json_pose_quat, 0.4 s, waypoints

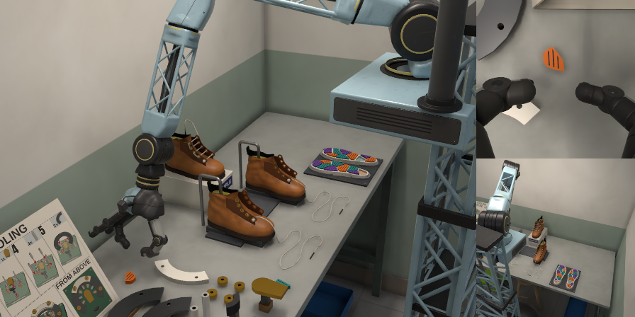R 591 496 75, 3 37 -93, 100 3 5, 42, tips 0 -33 158, 30 125 157, 0 32 161, -30 124 157. Camera -323 1329 945, 51 -74 -45, -83 -55 -3
{"arm": {"position": [0.591, 0.496, 0.075], "rotation": [0.119, -0.679, -0.709, -0.149], "gripper": 0.042, "thumb": [0.000, -0.033, 0.158], "index": [0.030, 0.125, 0.157], "middle": [0.000, 0.032, 0.161], "ring": [-0.030, 0.124, 0.157]}}

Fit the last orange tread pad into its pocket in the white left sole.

{"arm": {"position": [0.590, 0.526, 0.026], "rotation": [0.126, -0.668, -0.717, -0.156], "thumb": [0.000, -0.034, 0.159], "index": [0.030, 0.124, 0.157], "middle": [0.000, 0.031, 0.160]}}
